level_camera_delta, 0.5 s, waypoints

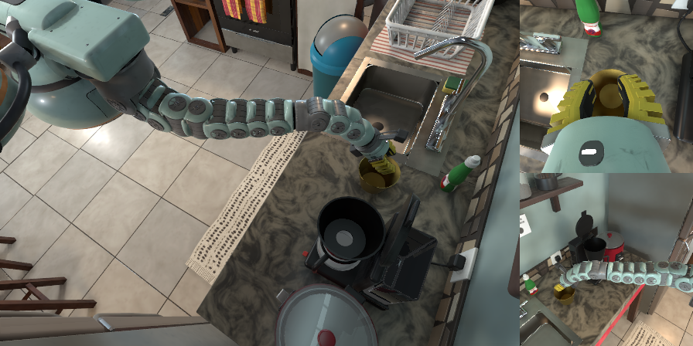R 266 693 387, 64 75 -16, -24 0 -97, 34. Camera 1746, -13 87 47, 99 14 0

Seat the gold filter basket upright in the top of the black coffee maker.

R500517500500500500498
